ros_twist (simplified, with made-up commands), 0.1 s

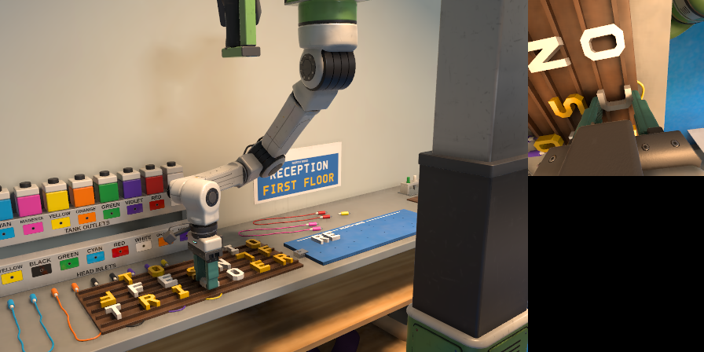R 438 306 884, 0 0 -100, -100 -3 0, 49. Base. Camera -553 778 1406, 81 -54 -23, -56 -83 -2

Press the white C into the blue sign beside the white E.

twist: {linear: {x: 0.012, y: -0.019, z: 0.088}, angular: {x: 0.00, y: 0.00, z: 0.00}}
gripper: {position: 0.039}
cmd_vel: {linear: {x: 0.000, y: 0.000}, angular: {z: 0.00}}
